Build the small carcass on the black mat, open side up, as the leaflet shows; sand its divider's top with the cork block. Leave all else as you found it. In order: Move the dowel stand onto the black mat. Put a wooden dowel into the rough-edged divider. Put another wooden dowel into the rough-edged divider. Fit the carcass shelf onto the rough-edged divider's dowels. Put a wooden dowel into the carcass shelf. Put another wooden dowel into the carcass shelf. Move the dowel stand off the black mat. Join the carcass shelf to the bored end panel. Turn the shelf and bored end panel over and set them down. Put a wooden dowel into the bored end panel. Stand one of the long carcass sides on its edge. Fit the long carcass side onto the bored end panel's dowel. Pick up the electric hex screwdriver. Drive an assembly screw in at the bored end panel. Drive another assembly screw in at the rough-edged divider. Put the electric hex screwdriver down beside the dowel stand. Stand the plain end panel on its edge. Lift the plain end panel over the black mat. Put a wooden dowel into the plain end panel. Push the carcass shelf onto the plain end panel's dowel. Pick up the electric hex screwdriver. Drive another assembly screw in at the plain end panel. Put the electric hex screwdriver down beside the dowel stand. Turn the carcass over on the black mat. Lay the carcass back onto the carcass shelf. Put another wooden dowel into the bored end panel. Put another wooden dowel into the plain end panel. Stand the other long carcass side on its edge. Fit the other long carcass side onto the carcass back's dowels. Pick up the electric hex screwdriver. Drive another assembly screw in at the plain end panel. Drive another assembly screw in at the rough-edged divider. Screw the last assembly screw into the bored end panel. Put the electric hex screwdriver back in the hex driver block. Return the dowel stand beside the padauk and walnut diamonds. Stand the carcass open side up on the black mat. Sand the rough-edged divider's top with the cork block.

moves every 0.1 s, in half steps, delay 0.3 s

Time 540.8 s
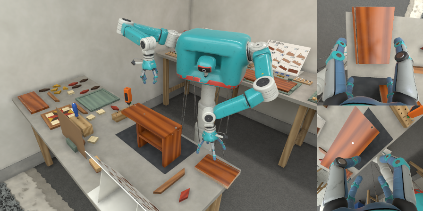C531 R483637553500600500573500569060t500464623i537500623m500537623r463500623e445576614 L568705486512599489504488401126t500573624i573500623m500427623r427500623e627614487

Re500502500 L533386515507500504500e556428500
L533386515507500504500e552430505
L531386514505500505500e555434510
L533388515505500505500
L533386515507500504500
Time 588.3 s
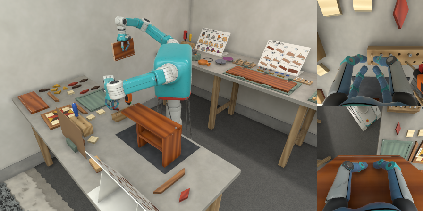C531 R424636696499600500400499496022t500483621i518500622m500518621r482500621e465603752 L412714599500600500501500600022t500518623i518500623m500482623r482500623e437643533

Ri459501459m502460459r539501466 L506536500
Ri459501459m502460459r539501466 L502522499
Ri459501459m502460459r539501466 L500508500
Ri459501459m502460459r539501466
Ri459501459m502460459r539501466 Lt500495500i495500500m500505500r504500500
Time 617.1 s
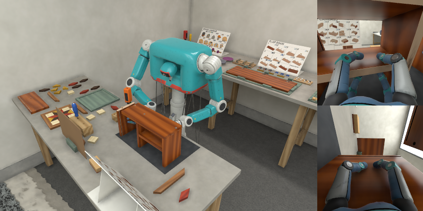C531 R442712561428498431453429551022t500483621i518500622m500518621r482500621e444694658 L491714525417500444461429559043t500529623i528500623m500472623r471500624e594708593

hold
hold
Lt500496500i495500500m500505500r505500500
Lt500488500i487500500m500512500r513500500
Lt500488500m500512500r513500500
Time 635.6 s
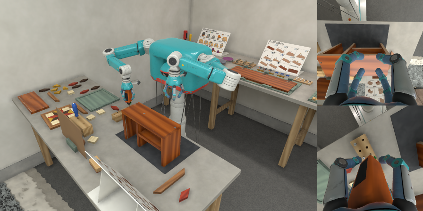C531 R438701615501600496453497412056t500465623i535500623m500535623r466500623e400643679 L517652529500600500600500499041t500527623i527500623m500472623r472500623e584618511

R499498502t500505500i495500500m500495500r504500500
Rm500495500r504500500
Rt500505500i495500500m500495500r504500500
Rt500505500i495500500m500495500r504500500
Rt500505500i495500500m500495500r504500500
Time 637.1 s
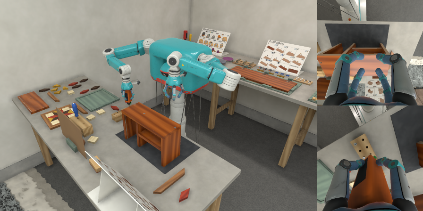C531 R438701615501600496453497412035t500475623i526500623m500524622r477500622e400643679 L516652529500600500600500499041t500527623i527500623m500472623r472500623e584618511

R501496502r541500468
R501488502
R501476502
R501454502t500534476i455500462m500455461r543500463
R496438499
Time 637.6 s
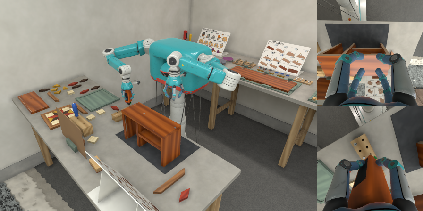C531 R438701615501600496453497412035t500476622i525500623m500524622r477500622e400643679 L516652529500600500600500499041t500527623i527500623m500472623r472500623e584618511

R470434480502500501500
R444438461504500501500
R433452454504500501500
R443468458504500501500
R467480477
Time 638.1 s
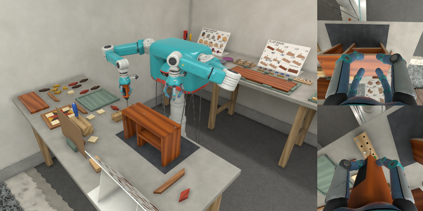C531 R431687611501600498453498412035t500476622i525500623m500524622r477500622e399635677 L516652529500600500600500499041t500527623i527500623m500472623r472500623e584618511

hold
hold
hold
R496508509
R491520518501500502500
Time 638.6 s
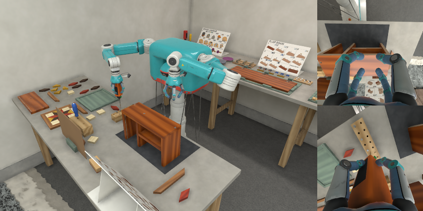C531 R423683605501600500453500412035t500476622i525500623m500524622r477500622e399632674 L516652529500600500600500499041t500527623i527500623m500472623r472500623e584618511

R494520517e499506512 L501498502
R497516510e500504508
R501510504e498500506
R501506502
R499504502
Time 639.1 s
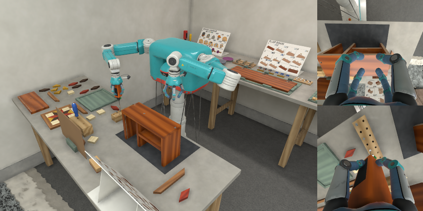C531 R421688608499600500453500412035t500476622i525500623m500524622r477500622e399634677 L516652529500600500600500499041t500527623i527500623m500472623r472500623e584618511

R501504502
hold
R502504501
hold
hold
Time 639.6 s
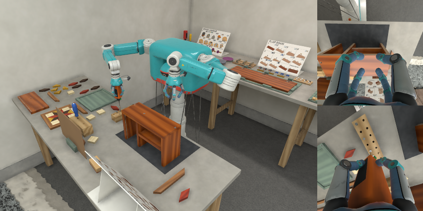C531 R421689608499600500453500412035t500476622i525500623m500524622r477500622e399634677 L517652529500600500600500499041t500527623i527500623m500472623r472500623e584619511

R501500502
hold
Rm499455461r543500464
hold
Rm499455460
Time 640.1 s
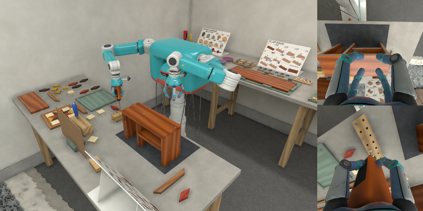C531 R421689608499600500453500412035t500476622i525500623m500524622r477500622e399634677 L517652529500600500600500499041t500527623i527500623m500472623r472500623e584619511

hold
hold
R502494501
R502486501
R502476501
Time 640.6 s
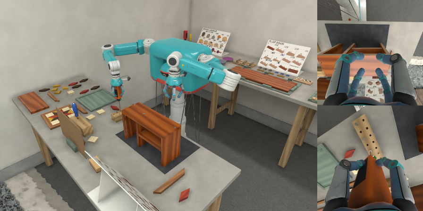C531 R421689608499600500453500412035t500476622i525500623m500524622r477500622e399634677 L516652529500600500600500499041t500527623i527500623m500472623r472500623e584619511

R502468501m499455460
R502458501m499455460
R500452500i455501461m499455460
R500450500m499455460
R502454501m499455460r543501464
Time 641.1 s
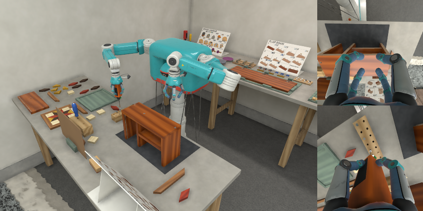C531 R421684608499600500453500412035t500476622i525500623m500524622r477500622e399631677 L516652529500600500600500499041t500527623i527500623m500472623r472500623e584619511

R501468502m499455460r543501464
Rm499455460r543501464
Rm499455460
Rm499455460
R504494501m498455460
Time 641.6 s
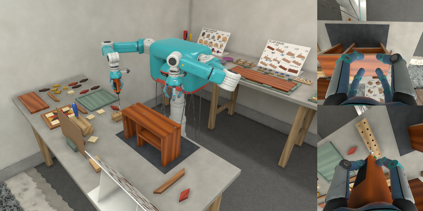C531 R421675608499600500453500412035t500476622i525500623m500524622r477500622e399627677 L516652529500600500600500499041t500527623i527500623m500472623r472500623e584619511

R507472489502498494500m498455460r543501465
R513444472503496488500m498455460r543501465
R520418456503496482500m498455460r543501465
R525400444504494478500m498455460r543501465
R531396436505494481500m498455460r543501465e526446424
R539402430504494486500m498455460r543501465e537430423
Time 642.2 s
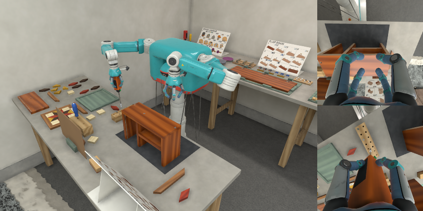C531 R424665602508600502455505411035t500476622i525500623m500524622r477500622e400624670 L516652529500600500600500499041t500527623i527500623m500472623r472500623e584619511

R549412424500496492500m498455460r543501465e545430421
R556418420m498455460r543501465e557436418
R561424417m498455460r543501465e568442414
R566436414499502504500m498455460r543501465e581456412
R571454411496506514500m498455460r543501465e591462414
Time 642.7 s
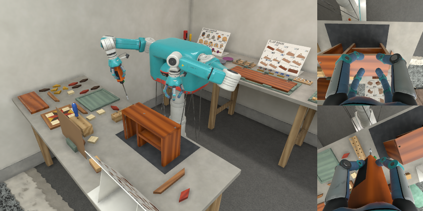C531 R436640582520598505461513409035t500476622i525500623m500524622r477500622e411607648 L516652529500600500600500499041t500527623i527500623m500472623r472500623e584618511

R578470409493508525500m498455460r543501465e604466418
R573482420493508527500m498455460r543501465e603474432
R560490437493506521500m498455460r543501465e588484448
R534494463495504513500m498455460r543501465e555492471
R511496488i455501461m498455459r543501465e521498489
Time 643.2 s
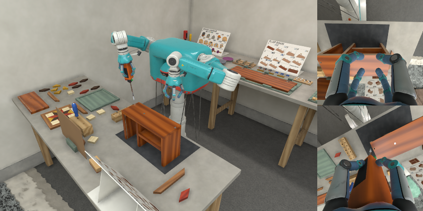C531 R455630558506600502455505411035t500476622i525500622m500524622r477500622e437597625 L517652529500600500600500499041t500527623i527500623m500472623r472500623e584618511

Ri455501461m498454459r543501465e502500501
Rt500534477i455501461m498455459r543501465
Ri455501461m498455459r543501465
Ri455501461m498455459r543501465
R499500510i455501461m498454459r543501465
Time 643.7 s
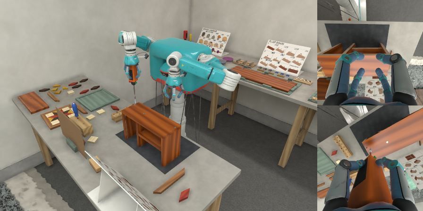C531 R459630553500600500453500412035t500476622i525500622m500524622r477500622e445596622 L516652529500600500600500499041t500527623i527500623m500472623r472500623e584618511

R495508528i455501461m498454459r543501465
R495516536i455501462m498454459r543501465
R498520524i455501462m498454459r543501465
R502516509i455501462m498454459r543501465
R504506501i455501462m498454459r543501465
Ri455501462m498454459r543501465
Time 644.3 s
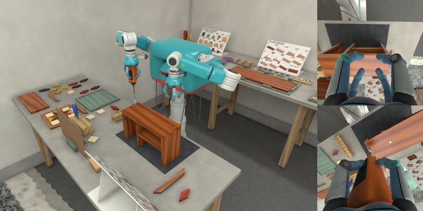C531 R458633558500600500453500412035t500476622i525500623m500524622r477500622e436597626 L516652529500600500600500499041t500527623i527500623m500472623r472500623e584618511

Ri455501462m498454459r543501465
Ri455501462m498454459r543501465
R501496502i455501462m498454459r543501465
Ri455501462m498454459r543501465
R501498502i455501462m498454459r543501465
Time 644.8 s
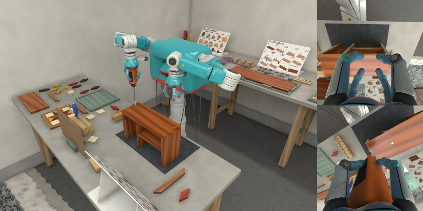C531 R458635558500600500453500412035t500476622i525500623m500524622r477500622e436598626 L516652529500600500600500499041t500527623i527500623m500472623r472500623e584618511

R502502501i455501462m498454459r543501465
R502506501i455501462m498454459r543501465
R501508502i455501462m498454459r543501465
R501508502i455501462m498454459r543501465
R501506502i455501462m498454459r543501465
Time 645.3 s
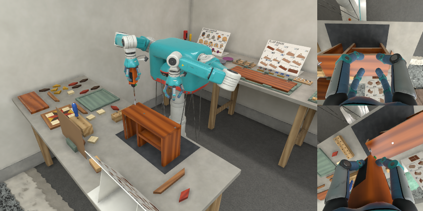C531 R458636558500600500453500412035t500476622i525500623m500524622r477500622e436599626 L516652529500600500600500499041t500527623i527500623m500472623r472500623e584618511

R501506502i455501462m498454459r543501465
R501506502i455501462m498454459r543501465
R501506502i455501462m498454458r543501465
R501496502i455501462m498454458r543501465
R502494501i455501462m498454458r543501465
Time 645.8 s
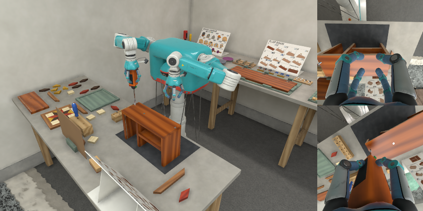C531 R457640558500600500453500412035t500476622i525500622m500524622r477500622e434601626 L516652529500600500600500499041t500527623i527500623m500472623r472500623e584618511

Ri455501462m498454458r543501465
Ri455501462m498454458r543501465
Ri455501462m498454458r543501465
Ri455501462m498454458r543501465
R501496502i455501462m498454458r543501465
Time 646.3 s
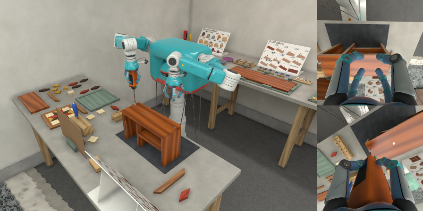C531 R457640558500600500453500412035t500476622i525500623m500524622r477500622e435601626 L516652529500600500600500499041t500527623i527500623m500472623r472500623e584618511

R501502502i455501462m498454458r543501465
R501508502i455501462m498454458r543501465
R501512502i455501462m498454458r543501465
R502514501502500501500i455501462m498454458r543501465
R500516500i455501462m497454458r543501465
R500518500i455501462m497454458r543501465
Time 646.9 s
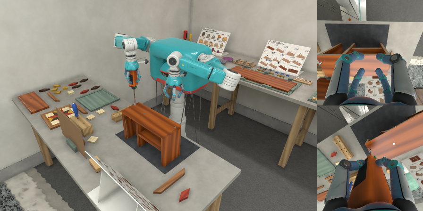C531 R458640559500600499454499411035t500476622i525500622m500524622r477500622e434601626 L517652529500600500600500499041t500527623i527500623m500472623r472500623e584618511

Ri455501462m497454458r543501465
R500518500i456501462m497454458r543501465
Rt499533477i456501462m497454458r543501465
Ri456501463m497454458r543501465
R502516501i456501463m497454458r543501465
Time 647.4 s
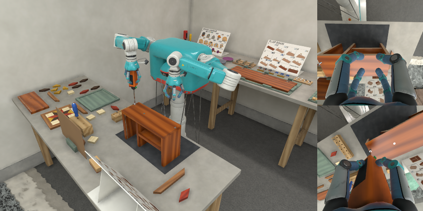C531 R457640558499600500454499411035t500476622i525500622m500524622r477500622e434601626 L517652529500600500600500499041t500527623i527500623m500472623r472500623e584618511

R502518501i456501463m497454458r543501465
Ri456501463m497454458r543501465
R502516501i456501463m497454458r543501465
R502516501i456501463m497454458r543501465
R502518501i456501463m497454458r544501465
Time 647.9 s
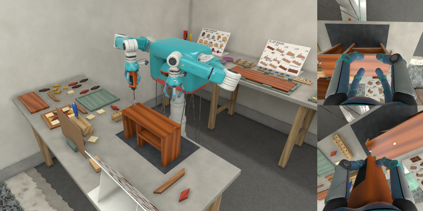C531 R458641558499600500454499411035t500476622i525500622m500524622r477500622e434601625 L517652529500600500600500499041t500527623i527500623m500472623r472500623e584618511

Ri456501463m497454458r544501465
R502516501i456501463m497454458r544501465
R502518501i456501463m497454458r544501465
Ri456501463m497454458r544501465
R502518501i456501463m497454457r544501464
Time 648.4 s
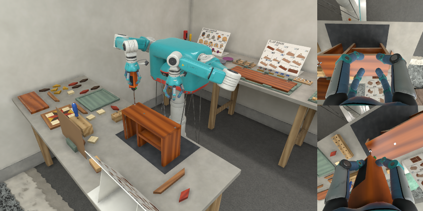C531 R458642558499600500455499411035t500476622i525500622m500524622r477500622e434602625 L517652529500600500600500499041t500527623i527500623m500472623r472500623e584618511

Ri456501463m497454458r544501465
Ri456501463m497454458r544501465
R502518501i456501463m497454458r544501464
Ri456501463m497454457r544501464
R502518501i456501463m497454458r544501464
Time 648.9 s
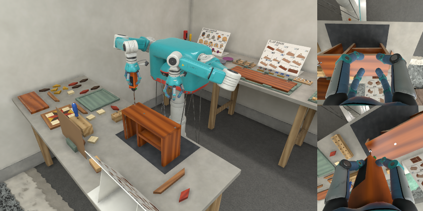C531 R458643558499600500455499411035t500476622i525500622m500524622r477500622e434602625 L517652529500600500600500499041t500527623i527500623m500472623r472500623e584618511

Ri456501463m497454458r544501464
Ri456501463m497454458r544501464
R502518501i456501464m497454458r544501465
Rt499533478i456501464m497454458r544501465
R500518500t499533478i456501464m497454458r544501465
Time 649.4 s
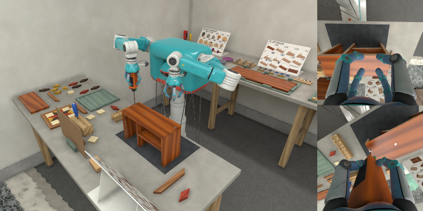C531 R458644558499600500455499411035t500476622i525500622m500524622r477500622e434603625 L517652529500600500600500499041t500527623i527500623m500472623r472500623e584618511

Rt499533478i456501464m497454458r544501465
Rt499533478i456501464m497454458r544501465
R502516501t499533478i456501464m497454458r544501465
R502516501i456501463m497454457r544501464
Rt499533478i456501464m497454458r544501465
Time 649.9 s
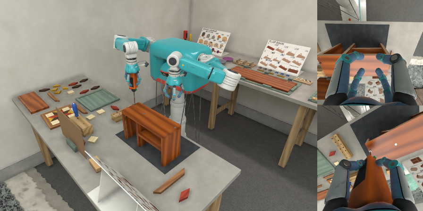C531 R458644558499600500456499410035t500476622i525500622m500524622r477500622e433603625 L517652529500600500600500499041t500527623i527500623m500472623r472500623e584618511

Rt499533478i456501464m497454458r544501465
Rt499533478i456501464m497454458r544501465
Rt499533478i456501464m497454458r544501465
Rt499533478i456501464m497454458r544501465
Rt499533478i456501464m497454458r544501465
